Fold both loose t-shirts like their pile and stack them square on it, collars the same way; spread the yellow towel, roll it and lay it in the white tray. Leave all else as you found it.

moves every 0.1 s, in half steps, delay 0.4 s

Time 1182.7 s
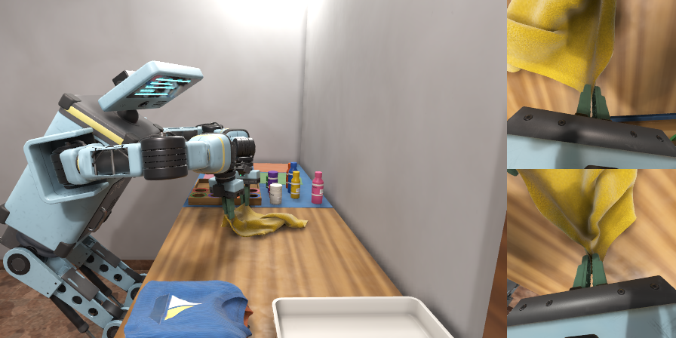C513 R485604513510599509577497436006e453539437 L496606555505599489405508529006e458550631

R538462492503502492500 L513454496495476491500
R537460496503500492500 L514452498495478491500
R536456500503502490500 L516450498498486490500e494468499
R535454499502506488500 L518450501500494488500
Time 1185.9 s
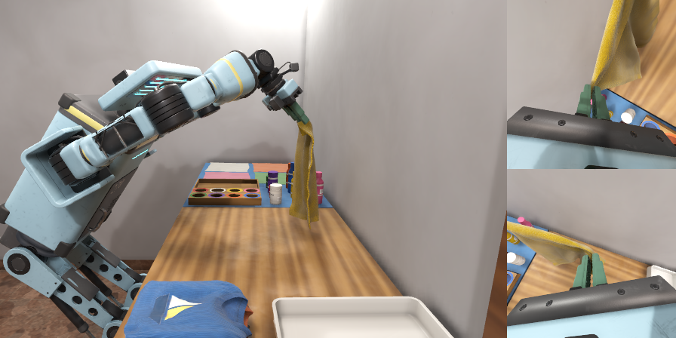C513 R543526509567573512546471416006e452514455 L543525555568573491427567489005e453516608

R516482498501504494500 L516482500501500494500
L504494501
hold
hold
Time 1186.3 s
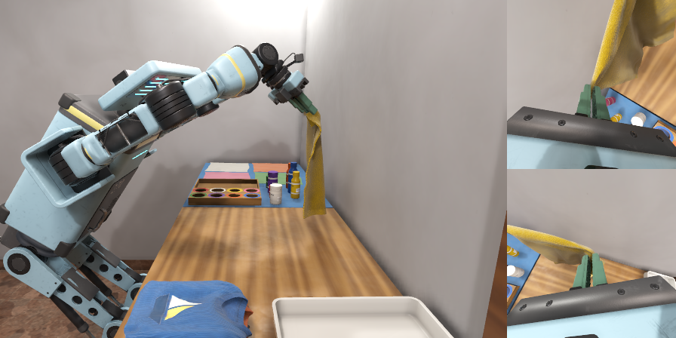C513 R549519509573568511541469414006e452513461 L549518555573568492431572489005e453514601

hold
hold
hold
hold
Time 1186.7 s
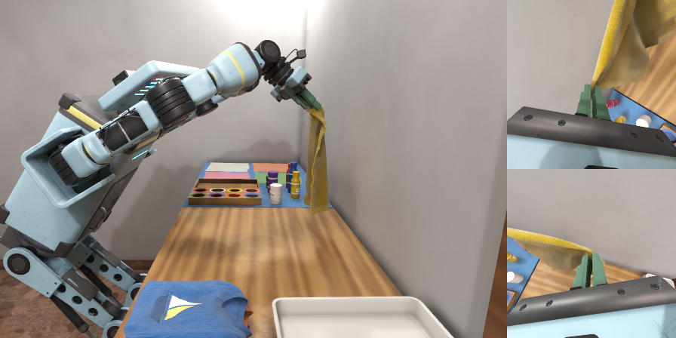C513 R551516509575566510539469414006e452511463 L551515555574566492433574489005e452514599

hold
hold
hold
hold
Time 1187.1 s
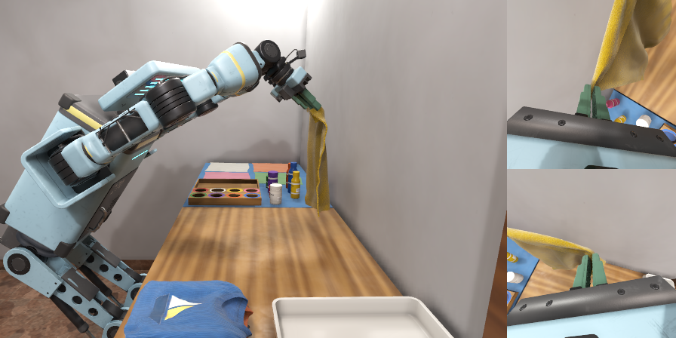C513 R551516509575566510539469414006e452511463 L551515555575566492433574489005e452514599

hold
hold
hold
hold
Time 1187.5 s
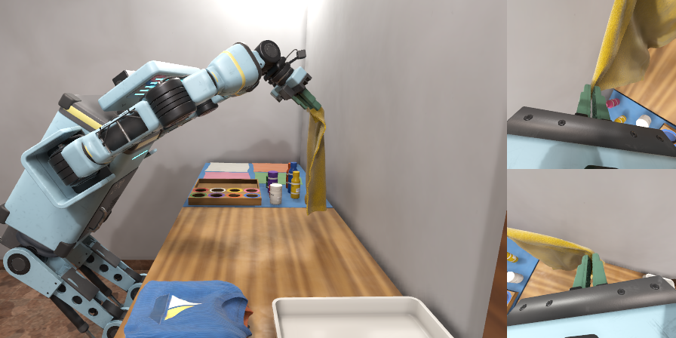C513 R551516509575566510539469414006e452511463 L551515555575566492433574489005e452514599

hold
hold
hold
hold
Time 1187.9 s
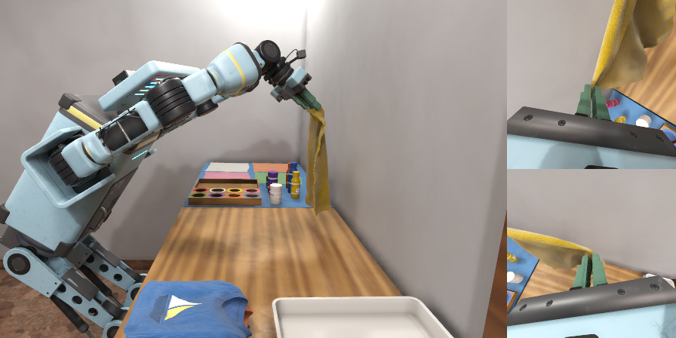C513 R551516509575566510539469414006e452511463 L551515555575566492433574489005e452514599

hold
hold
hold
hold
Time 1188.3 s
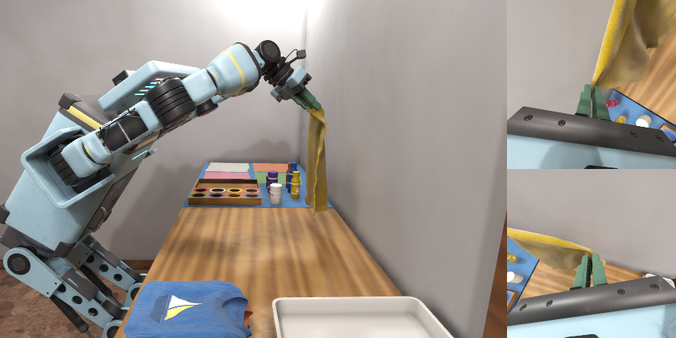C513 R551516509575566510539469414006e452511463 L551515555575566492433574489005e452514599

hold
hold
hold
hold
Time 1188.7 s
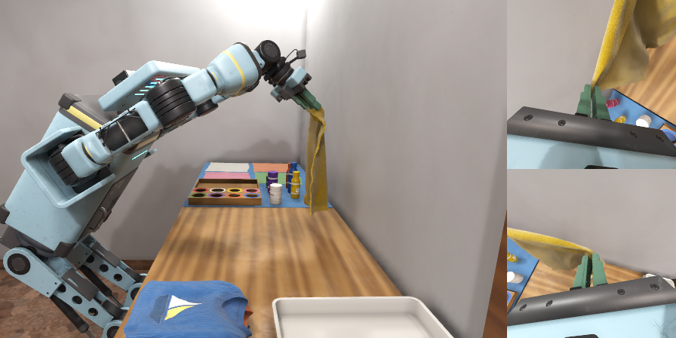C513 R551516509575566510539469414006e452511463 L551515555575566492433574489005e452514599

hold
hold
hold
hold
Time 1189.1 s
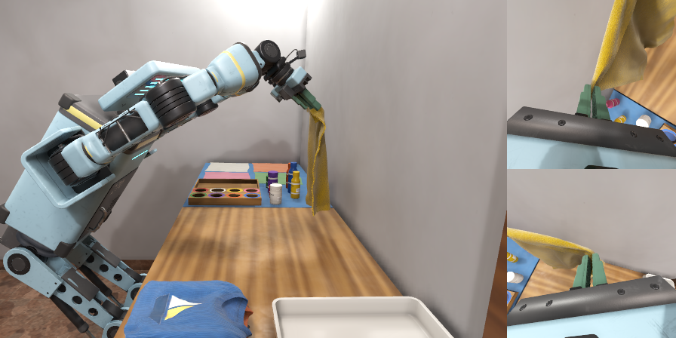C513 R551516509575566510539469414006e452511463 L551515555575566492433574489005e452514599

hold
hold
hold
hold
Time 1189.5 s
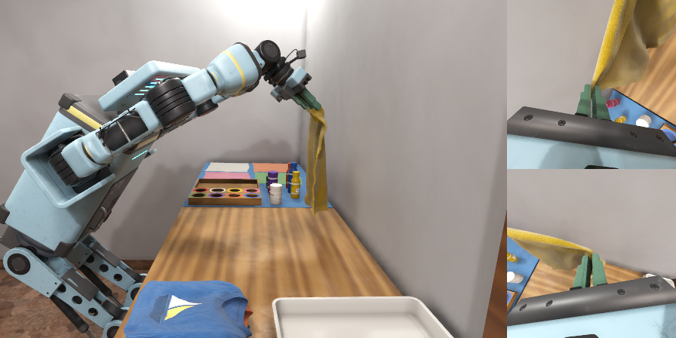C513 R551516509575566510539469414006e452511463 L551515555575566492433574489005e452514599

hold
hold
hold
hold
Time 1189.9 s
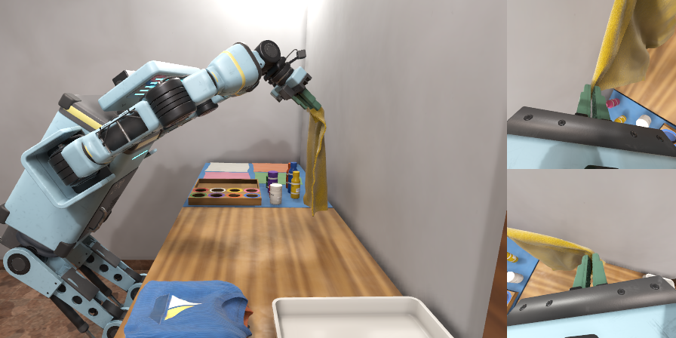C513 R551516509575566510539469414006e452511463 L551515555575566492433574489005e452514599

hold
R501500496502502500500 L501500504
R501500494504502501500 L501500506
R499500492504504501500 L501500508
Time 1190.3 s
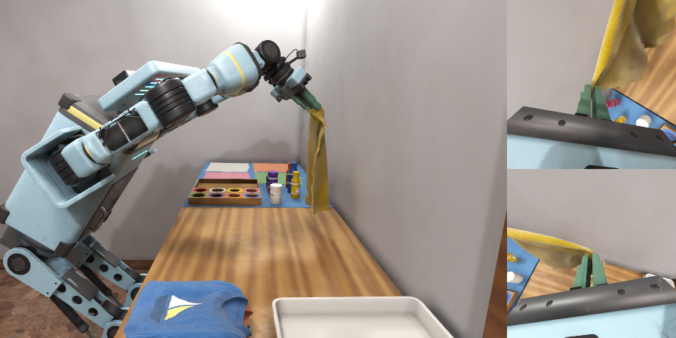C513 R551516509575566510539469414006e452511463 L551515555575566492433574489005e452514599

R499500492 L499500508
R501498494502502500500 L499500506500498500500
hold
hold
hold
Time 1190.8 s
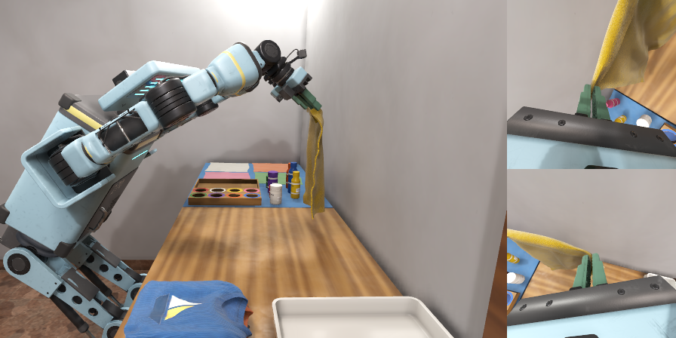C513 R551517508574566510538471412006e452511462 L551515556575566492433574489005e453514599

hold
hold
hold
hold
